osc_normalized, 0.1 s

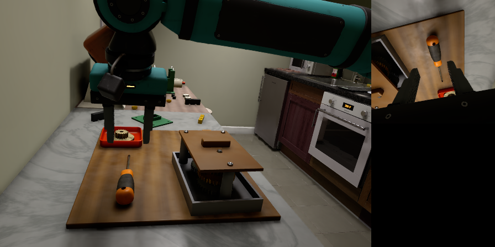R 874 85 160, 6 -25 -97, 98 20 0, 50. Camera 775 509 334, 0 -95 -32, -100 -4 9

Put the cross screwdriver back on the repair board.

done
